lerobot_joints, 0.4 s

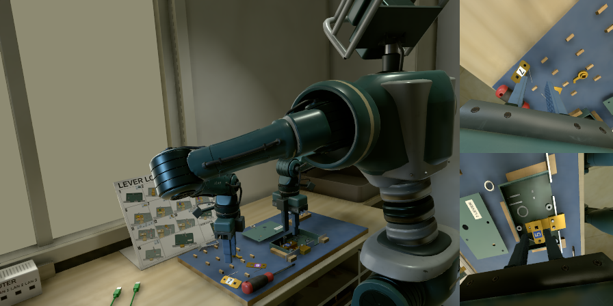R joints 62 14 -92 102 -118 87 0, 339 13 84, 0 0 -100, -100 2 0, 29. L joints 68 63 -98 119 -113 71 95, 351 260 85, 0 0 -100, 57 -82 1, 35. Torso joints 486. Base. Camera -350 806 550, 76 -62 -19, -64 -77 -7
{"right_j1.pos": 62.1, "right_j2.pos": 14.2, "right_j3.pos": -92.5, "right_j4.pos": 102.4, "right_j5.pos": -118.4, "right_j6.pos": 87.0, "right_j7.pos": 0.4, "right_grip.pos": 27, "left_j1.pos": 67.5, "left_j2.pos": 63.1, "left_j3.pos": -97.9, "left_j4.pos": 118.7, "left_j5.pos": -113.4, "left_j6.pos": 70.7, "left_j7.pos": 94.7, "left_grip.pos": 31, "t1.pos": 485.9, "forward.pos": 0.0, "left.pos": 0.0, "turn_left.pos": 0.0}

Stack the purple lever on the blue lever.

{"right_j1.pos": 66.4, "right_j2.pos": 23.3, "right_j3.pos": -91.0, "right_j4.pos": 110.1, "right_j5.pos": -113.9, "right_j6.pos": 87.7, "right_j7.pos": -11.5, "right_grip.pos": 24, "left_j1.pos": 67.1, "left_j2.pos": 59.8, "left_j3.pos": -97.6, "left_j4.pos": 118.9, "left_j5.pos": -114.3, "left_j6.pos": 72.0, "left_j7.pos": 98.1, "left_grip.pos": 31, "t1.pos": 485.8, "forward.pos": -0.2, "left.pos": 0.2, "turn_left.pos": 0.0}
